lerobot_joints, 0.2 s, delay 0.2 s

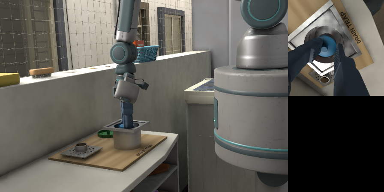R joints 2 48 121 4 12 -36, 472 -13 945, -1 2 -100, -49 87 2, 31. Torso joints 384. Camera 82 1015 1232, 30 -94 -17, -95 -30 -4
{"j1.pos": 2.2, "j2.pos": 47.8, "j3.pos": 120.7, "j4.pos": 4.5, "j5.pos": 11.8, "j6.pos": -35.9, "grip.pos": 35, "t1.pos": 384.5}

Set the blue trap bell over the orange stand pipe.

{"j1.pos": 2.2, "j2.pos": 52.8, "j3.pos": 119.1, "j4.pos": 6.6, "j5.pos": 8.1, "j6.pos": -38.1, "grip.pos": 24, "t1.pos": 384.5}
